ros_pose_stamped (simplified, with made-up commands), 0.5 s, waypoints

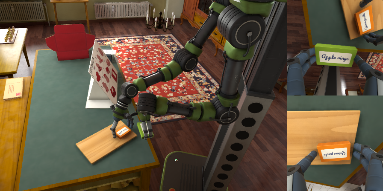R 495 191 32, -10 6 -99, -52 -86 0, 93, tips 0 -56 145, 12 55 146, -12 54 147. L 367 238 130, -11 -6 -99, 47 -88 0, 93, tips 0 56 146, 12 -55 147, -12 -54 147. Base. Camera 252 1016 942, 13 -78 -61, -98 -21 6
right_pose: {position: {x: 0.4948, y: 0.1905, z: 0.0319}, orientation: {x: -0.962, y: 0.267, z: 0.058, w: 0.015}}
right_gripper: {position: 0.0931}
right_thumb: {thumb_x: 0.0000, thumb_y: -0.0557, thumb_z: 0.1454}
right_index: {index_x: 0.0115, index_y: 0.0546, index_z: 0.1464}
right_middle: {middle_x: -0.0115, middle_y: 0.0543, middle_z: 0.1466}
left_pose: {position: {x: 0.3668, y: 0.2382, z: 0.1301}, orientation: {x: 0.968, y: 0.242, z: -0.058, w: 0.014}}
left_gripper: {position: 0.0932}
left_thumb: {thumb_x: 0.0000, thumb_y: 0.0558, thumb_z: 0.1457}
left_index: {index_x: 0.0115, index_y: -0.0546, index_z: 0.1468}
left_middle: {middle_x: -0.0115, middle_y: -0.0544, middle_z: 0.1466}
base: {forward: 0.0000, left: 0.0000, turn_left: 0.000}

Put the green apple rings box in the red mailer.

right_pose: {position: {x: 0.4947, y: 0.1905, z: 0.0319}, orientation: {x: -0.962, y: 0.267, z: 0.058, w: 0.014}}
right_gripper: {position: 0.0718}
right_thumb: {thumb_x: 0.0000, thumb_y: -0.0444, thumb_z: 0.1454}
right_index: {index_x: 0.0115, index_y: 0.0432, index_z: 0.1464}
right_middle: {middle_x: -0.0115, middle_y: 0.0432, middle_z: 0.1466}
left_pose: {position: {x: 0.3669, y: 0.2382, z: 0.1301}, orientation: {x: 0.968, y: 0.242, z: -0.058, w: 0.014}}
left_gripper: {position: 0.0784}
left_thumb: {thumb_x: 0.0000, thumb_y: 0.0458, thumb_z: 0.1464}
left_index: {index_x: 0.0115, index_y: -0.0469, index_z: 0.1477}
left_middle: {middle_x: -0.0115, middle_y: -0.0443, middle_z: 0.1474}
base: {forward: 0.0001, left: 0.0002, turn_left: 0.000}
